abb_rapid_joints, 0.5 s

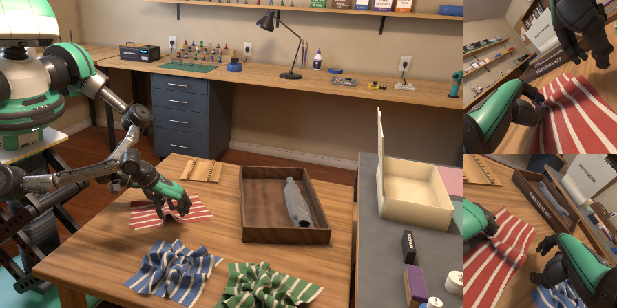R joints 54 11 -40 74 41 -67 -9, 619 -5 803, 1 0 -100, 73 68 1, 45, tips 15 17 124, 24 77 125, 6 77 125, -10 40 66, -21 39 60. L joints 58 21 -87 94 -9 -108 113, 531 96 760, 39 26 -88, -65 -60 -47, 1, tips 16 -40 123, 23 -56 125, 7 -56 124, -10 -43 56, -22 -41 51. Torso joints 217. Base. Camera 1129 -770 1425, -35 84 -42, 91 41 4
T_ROB_R: MoveAbsJ [54.0,11.3,-40.4,73.7,40.9,-66.6,-8.8], vmax, fine, tool0;
T_ROB_R: g_MoveTo 44.6;
T_ROB_R: Set_thumb [14.7,17.2,124.5];
T_ROB_R: Set_index [23.7,76.7,125.1];
T_ROB_R: Set_middle [6.2,76.9,125.1];
T_ROB_R: Set_ring [-9.8,40.1,65.9];
T_ROB_R: Set_little [-21.0,39.0,59.5];
T_ROB_L: MoveAbsJ [58.1,21.0,-86.6,94.1,-9.5,-107.6,112.6], vmax, fine, tool0;
T_ROB_L: g_MoveTo 1.0;
T_ROB_L: Set_thumb [15.6,-39.7,122.8];
T_ROB_L: Set_index [23.4,-55.6,124.8];
T_ROB_L: Set_middle [6.8,-55.9,124.2];
T_ROB_L: Set_ring [-10.0,-43.2,55.9];
T_ROB_L: Set_little [-21.8,-41.5,51.1];
Set_torso [216.7];
Set_base [0.0,0.0,0.0];

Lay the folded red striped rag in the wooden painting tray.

T_ROB_R: MoveAbsJ [51.3,9.8,-42.8,77.2,37.2,-66.3,-4.1], vmax, fine, tool0;
T_ROB_R: g_MoveTo 45.0;
T_ROB_R: Set_thumb [14.9,16.9,124.5];
T_ROB_R: Set_index [23.7,77.1,125.1];
T_ROB_R: Set_ring [-9.9,40.0,66.0];
T_ROB_R: Set_little [-20.7,38.9,59.5];
T_ROB_L: MoveAbsJ [58.1,20.9,-86.9,93.9,-9.9,-107.6,112.8], vmax, fine, tool0;
T_ROB_L: g_MoveTo 0.0;
T_ROB_L: Set_thumb [17.3,-53.2,117.7];
T_ROB_L: Set_index [21.7,-47.2,121.6];
T_ROB_L: Set_middle [6.0,-49.2,121.0];
T_ROB_L: Set_ring [-10.1,-42.8,55.4];
T_ROB_L: Set_little [-21.3,-41.3,51.5];
Set_base [0.0,0.2,0.0];
